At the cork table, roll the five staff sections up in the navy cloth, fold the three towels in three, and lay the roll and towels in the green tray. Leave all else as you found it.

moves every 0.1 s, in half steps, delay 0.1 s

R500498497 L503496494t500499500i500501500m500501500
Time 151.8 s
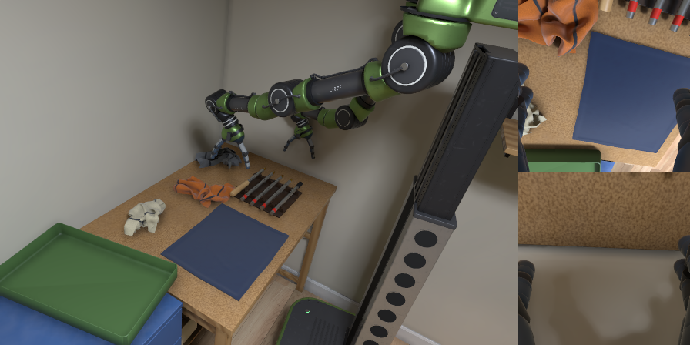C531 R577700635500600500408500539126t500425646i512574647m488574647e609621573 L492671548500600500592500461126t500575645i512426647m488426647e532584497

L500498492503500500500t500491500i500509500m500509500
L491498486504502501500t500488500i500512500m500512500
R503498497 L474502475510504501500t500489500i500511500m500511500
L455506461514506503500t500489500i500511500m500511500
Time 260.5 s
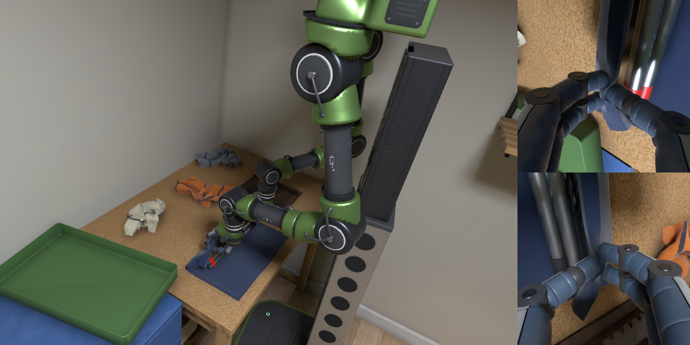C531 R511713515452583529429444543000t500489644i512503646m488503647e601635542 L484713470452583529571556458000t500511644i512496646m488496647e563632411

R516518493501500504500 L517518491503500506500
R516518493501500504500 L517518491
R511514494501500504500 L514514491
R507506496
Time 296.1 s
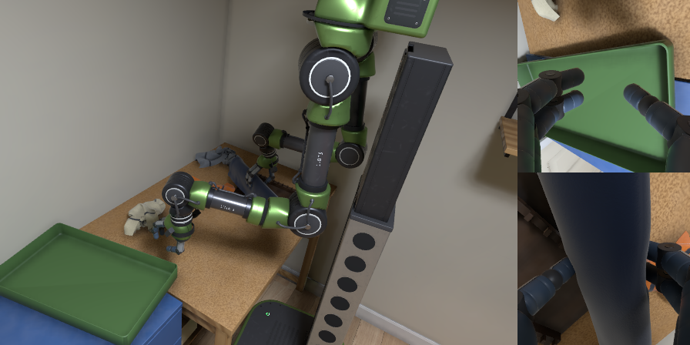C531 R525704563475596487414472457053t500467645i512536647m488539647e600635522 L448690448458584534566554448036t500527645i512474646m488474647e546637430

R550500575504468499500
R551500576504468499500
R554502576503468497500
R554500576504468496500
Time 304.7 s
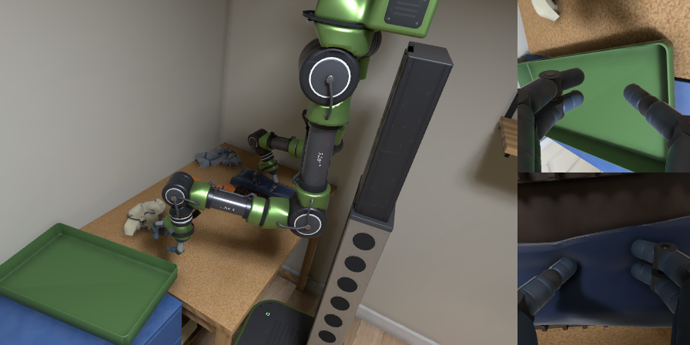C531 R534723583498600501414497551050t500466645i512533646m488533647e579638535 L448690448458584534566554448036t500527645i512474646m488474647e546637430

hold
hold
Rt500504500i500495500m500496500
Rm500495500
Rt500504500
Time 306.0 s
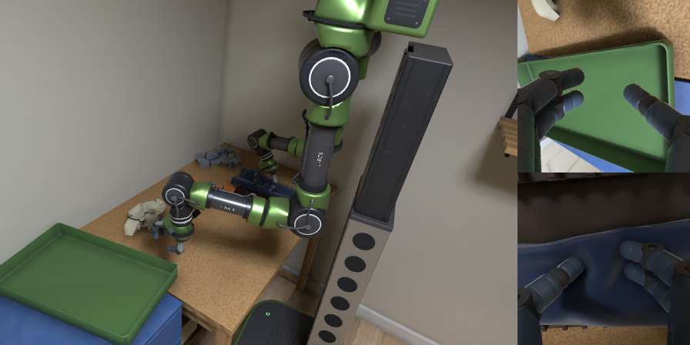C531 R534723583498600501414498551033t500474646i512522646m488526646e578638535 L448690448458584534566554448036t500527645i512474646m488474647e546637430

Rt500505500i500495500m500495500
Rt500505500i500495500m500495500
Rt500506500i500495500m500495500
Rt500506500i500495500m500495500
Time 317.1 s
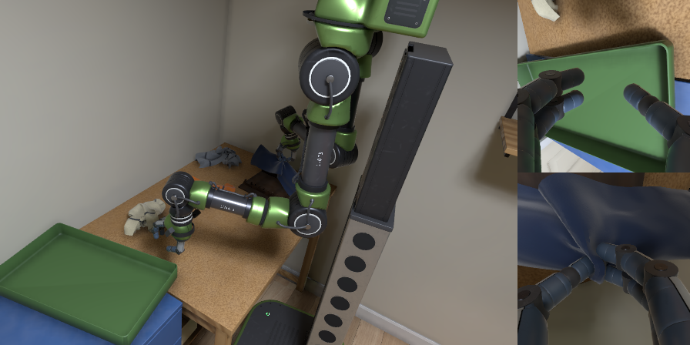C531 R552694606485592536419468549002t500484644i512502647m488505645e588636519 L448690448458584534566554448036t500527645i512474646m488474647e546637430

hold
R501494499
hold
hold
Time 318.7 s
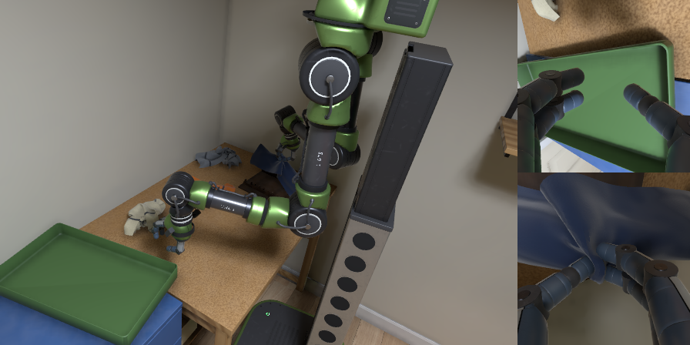C531 R552694604485592536416469544002t500484644i512502647m488505645e590636518 L448690448458584534566554448036t500527645i512474646m488474647e546637430

R494496475499478493500
R493496473499478493500
R493496473499478493500
R493498473499478493500
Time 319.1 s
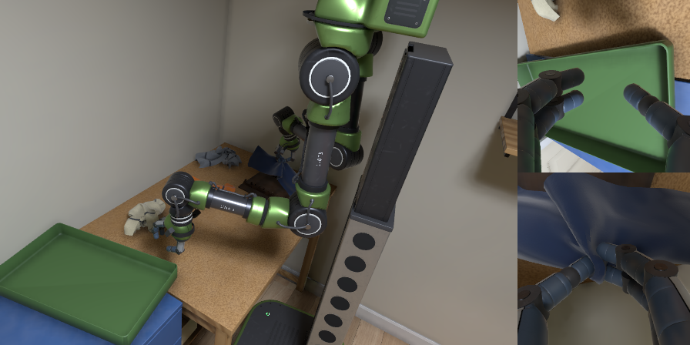C531 R550693600484593533410473533002t500484644i512502647m488505645e592636516 L448690448458584534566554448036t500527645i512474646m488474647e546637430

R494498472499478493500
R494496472499478493500
R494496472499478493500
R493496473499478493500
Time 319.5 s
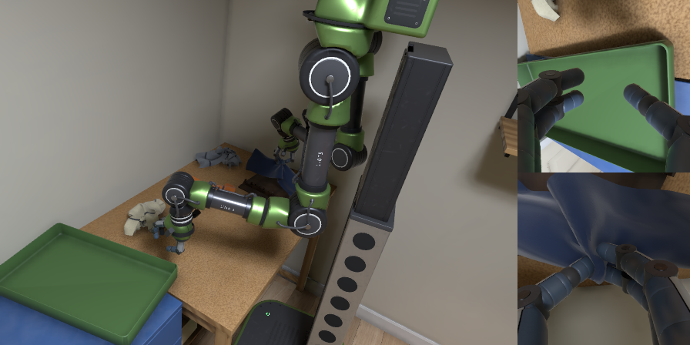C531 R549693595484594530405477521002t500484644i512502647m488505645e595635515 L448690448458584534566554448036t500527645i512474646m488474647e546637430

R494496472499478493500
R494496472499478493500
R493496470497478494500
R493496470497478494500
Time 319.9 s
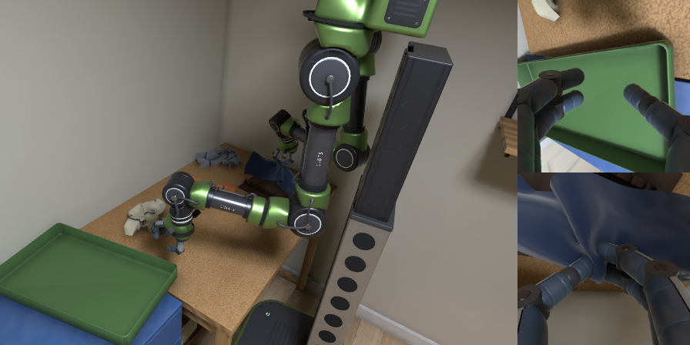C531 R547693590485595527402482508001t500485644i512502647m488504645e599634514 L448690448458584534566554448036t500527645i512474646m488474647e546637430

R493496470499478496500
R494498472499478496500
R494498472499476499500
R496496470499476499500
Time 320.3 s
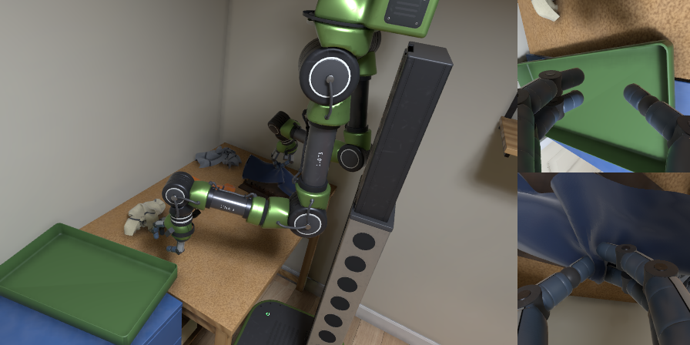C531 R546693585484596523401484495001t500485644i512502647m488504645e602633514 L448690448458584534566554448036t500527645i512474646m488474647e546637430

R497496469499476499500
R498494470499478499500
R497496472499478499500
R497496472499478499500
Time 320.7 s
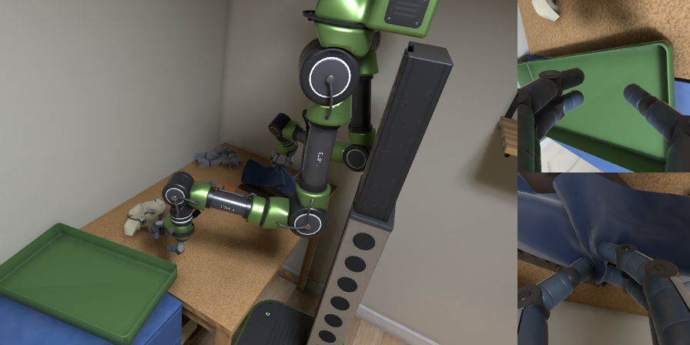C531 R545693580482596520403485482001t500485644i512502647m488504645e606632513 L448690448458584534566554448036t500527645i512474646m488474647e546637430

R496496470497476497500
R494496469497476497500m500486492
R493496468499476499500
R494496466499476499500
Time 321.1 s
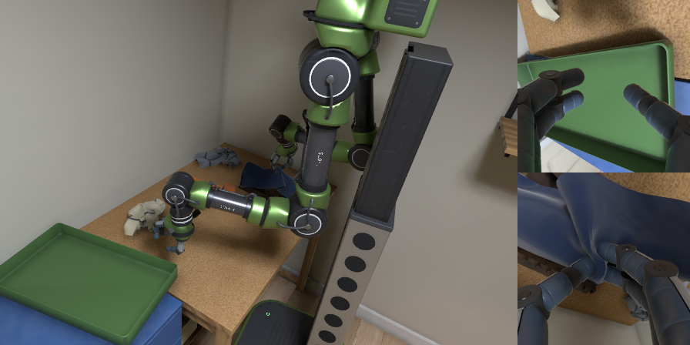C531 R544693575481597516406486469001t500485644i512502647m488504644e610631514 L448690448458584534566554448036t500527645i512474646m488474647e546637430

R491496466499476499500
R490496465499478499500
R487498462499478499500
R486498460499478499500
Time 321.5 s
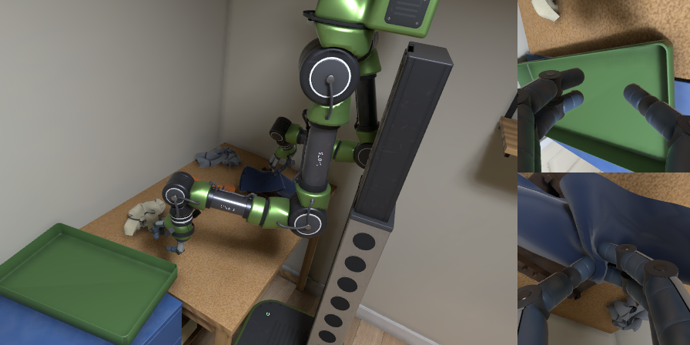C531 R542692569480597513410487458001t500485644i512502647m488504644e614630515 L448690448458584534566554448036t500527645i512474646m488474647e546637430

R481498459497478497500
R477498458499478499500
R473498453499480499500
R470498451499480499500
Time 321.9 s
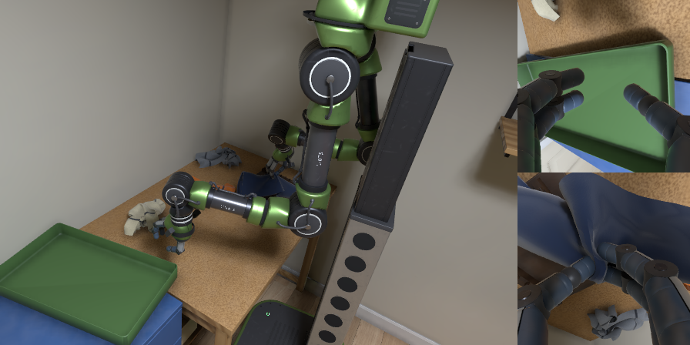C531 R538692561479597510417488446001t500485644i512502647m488504644e617630522 L448690448458584534566554448036t500527645i512474646m488474647e546637430

R470496453499482499500
R472496458497482500500
R479498468497486500500
R486498477
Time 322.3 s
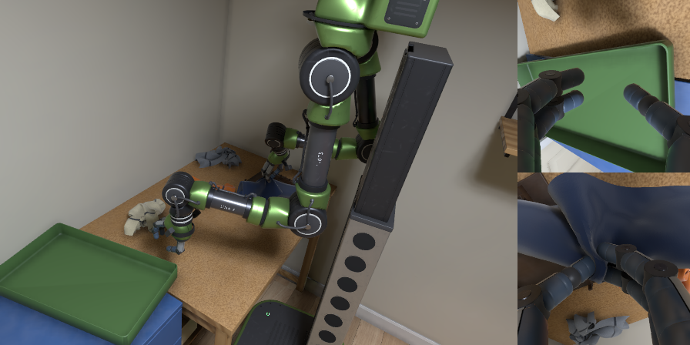C531 R533692554479598507423488438001t500485644i512502647m488504644e616631528 L448690448458584534566554448036t500527645i512474646m488474647e546637430

hold
R497496494500498500500
hold
hold
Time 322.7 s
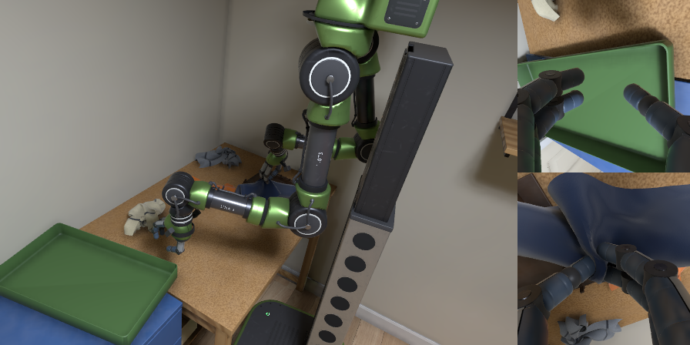C531 R532692553479598506424488437001t500485644i512502647m488504644e615631529 L448690448458584534566554448036t500527645i512474646m488474647e546637430

hold
R503498500
hold
hold
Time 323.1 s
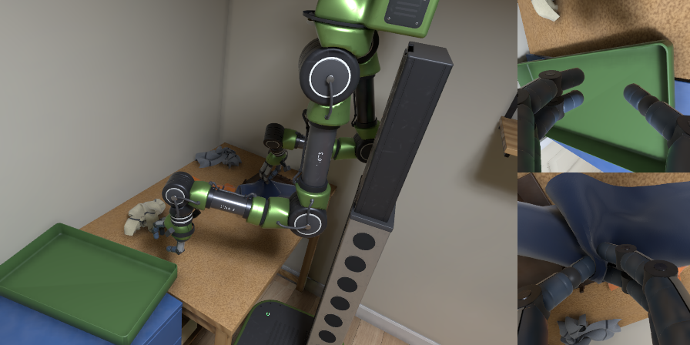C531 R532692553479598506424488436001t500485644i512502647m488504644e615631529 L448690448458584534566554448036t500527645i512474646m488474647e546637430

hold
hold
R499498496
R496498490500498500500
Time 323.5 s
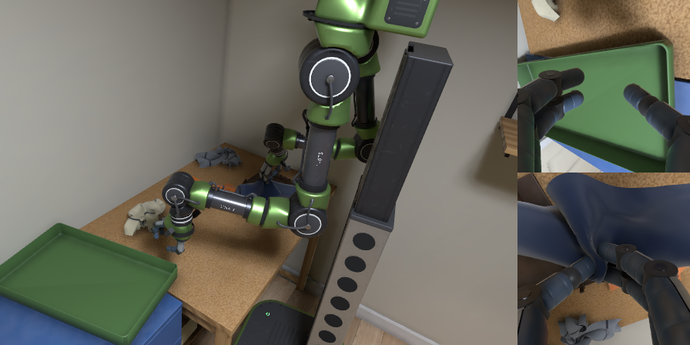C531 R532692553479598506424488436001t500485644i512502647m488504644e615631529 L448690448458584534566554448036t500527645i512474646m488474647e546637430

R490498482500494500500
R484498473500492500500
R480498466500490500500
R476498462499488501500
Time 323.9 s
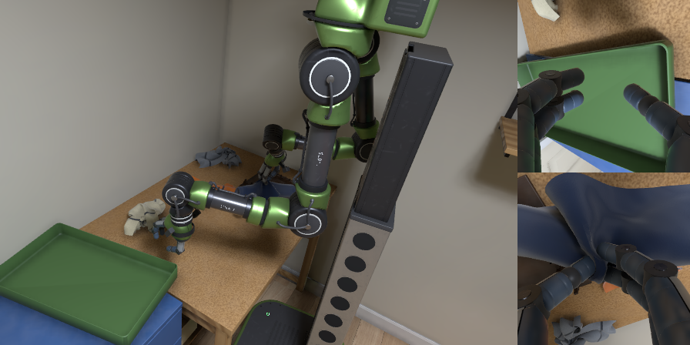C531 R530692550479598506426488434001t500485644i512502647m488504644e614631531 L448690448458584534566554448036t500527645i512474646m488474647e546637430

R474498458499488501500
R473498456499488501500
R473498456499488501500
R472498458500488503500
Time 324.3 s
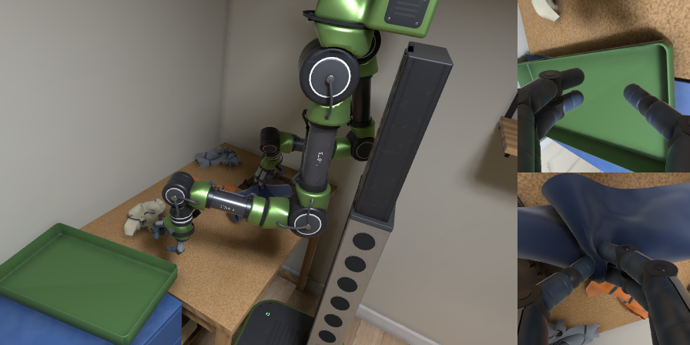C531 R525693542478598504430487429001t500485644i512502647m488504644e611633534 L448690448458584534566554448036t500527645i512474646m488474647e546637430

R472498458499486501500
R474500458499488501500
R472500458499488501500
R472500458499490501500
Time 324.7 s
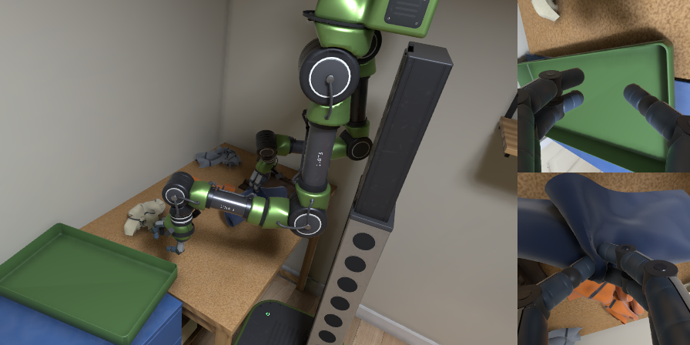C531 R519693534477597501436486424001t500486644i512502647m488504644e605634537 L448690448458584534566554448036t500527645i512474646m488474647e546637430

R472500458499490501500
R472500458499492501500
R473500459499492501500
R472500461499492501500
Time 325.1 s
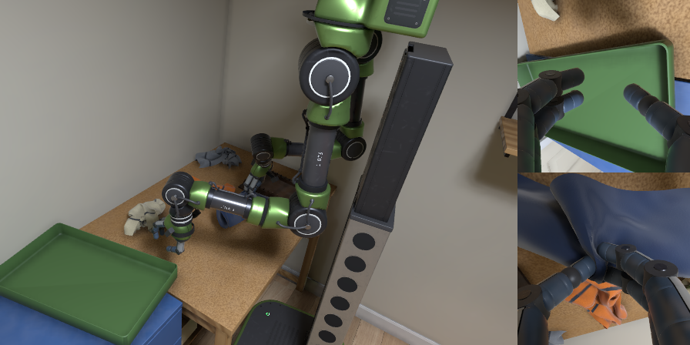C531 R514693528476597500440485422001t500486644i512502647m488504644e601635538 L448690448458584534566554448036t500527645i512474646m488474647e546637430

R472502461499492501500
R472504461497492500500
R470502459497492500500
R470502459499492501500
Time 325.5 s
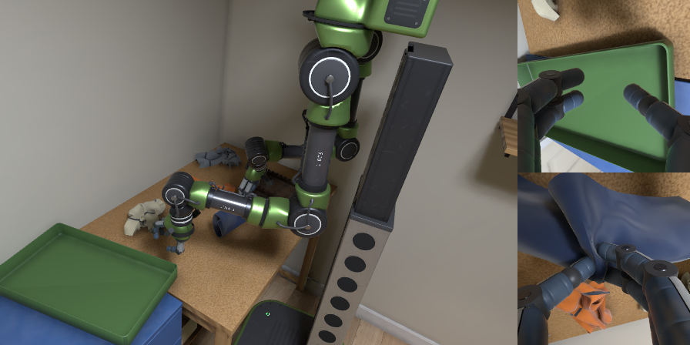C531 R509694521476597498443484419001t500486643i512502647m488504644e595637537 L448690448458584534566554448036t500527645i512474646m488474647e546637430

R472502458499492501500
R474502458499492501500
R474502458499492501500
R474502458499494501500
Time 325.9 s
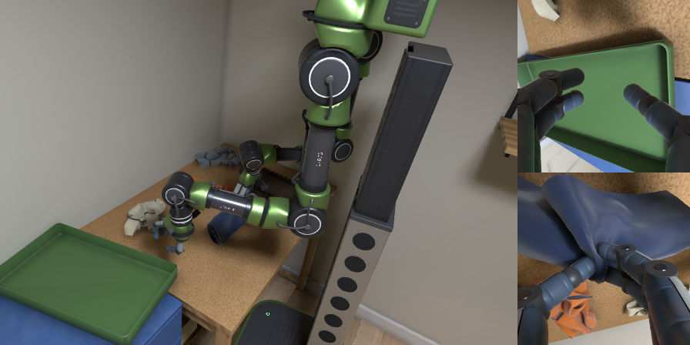C531 R504695514476597496447483417001t500486643i512502647m488504644e588637536 L448690448458584534566554448036t500527645i512474646m488474647e546637430

R473504459499496501500
R474504458499496501500
R474504458499496501500
R474506458499494501500
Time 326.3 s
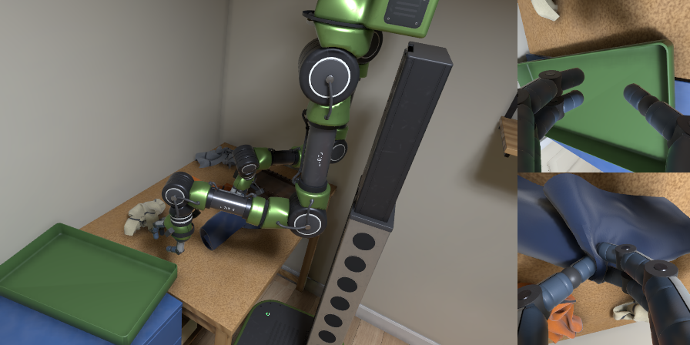C531 R499696507475597495449483416001t500486643i512502647m488504644e582638533 L448690448458584534566554448036t500527645i512474646m488474647e546637430

R476506459
R476506459499496501500
R479506462499496501500
R480504466499496501500
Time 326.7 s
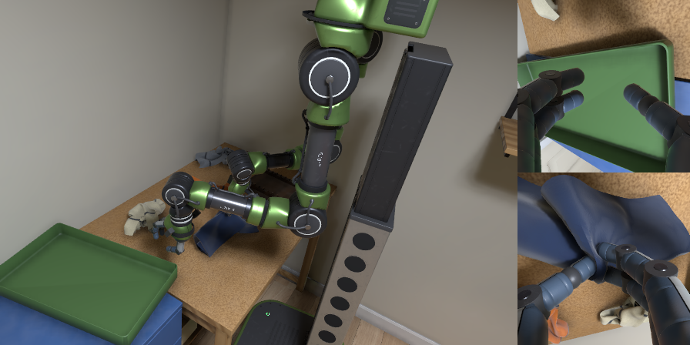C531 R493698499475596494452482414000t500486643i512502647m488504644e575637529 L448690448458584534566554448036t500527645i512474646m488474647e546637430

R486504475
R491502483
R497500492
hold
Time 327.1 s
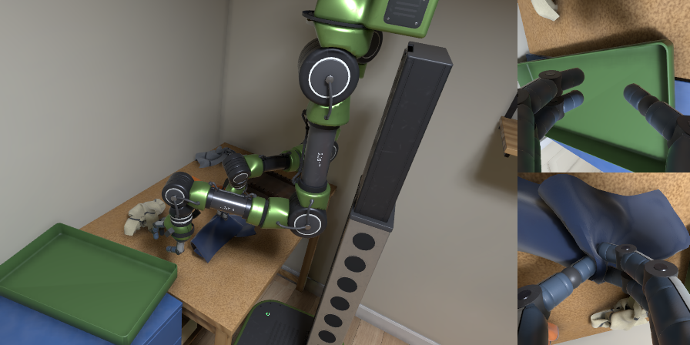C531 R491699495474596493453481414000t500486643i512502647m488504644e572637527 L448690448458584534566554448036t500527645i512474646m488474647e546637430

hold
hold
hold
hold
R501498501501498501500
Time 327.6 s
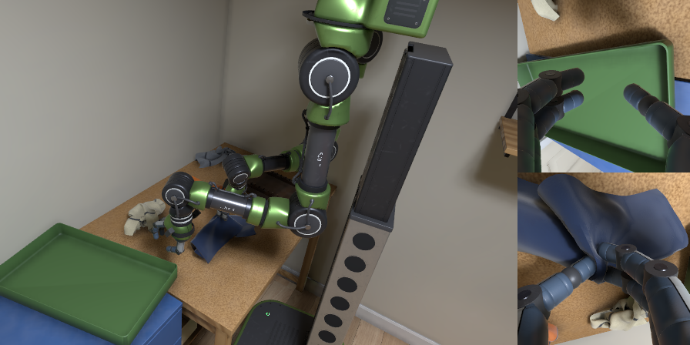C531 R491699495474596493453481414000t500486643i512502647m488504644e572637527 L448690448458584534566554448036t500527645i512474646m488474647e546637430

hold
R504500501
R506504503501500499500
R507510504501500496500
